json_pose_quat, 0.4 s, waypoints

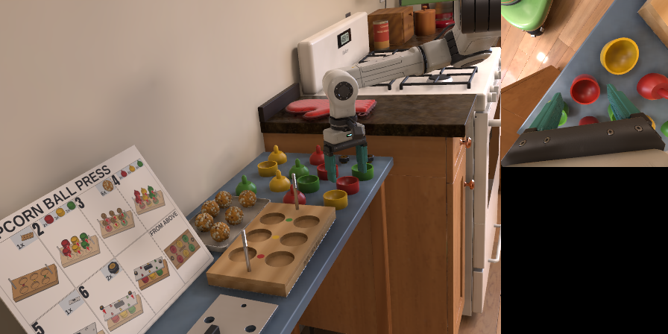R 646 -190 53, 0 0 -100, 73 68 0, 81. Base. Camera 388 1077 598, 36 -86 -36, -93 -33 -14
{"arm": {"position": [0.646, -0.190, 0.053], "rotation": [0.000, 0.401, 0.916, 0.001], "gripper": 0.081}, "base": [0.000, 0.000, 0.000]}

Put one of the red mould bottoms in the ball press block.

{"arm": {"position": [0.648, -0.190, 0.027], "rotation": [0.002, 0.404, 0.915, 0.000], "gripper": 0.041}}
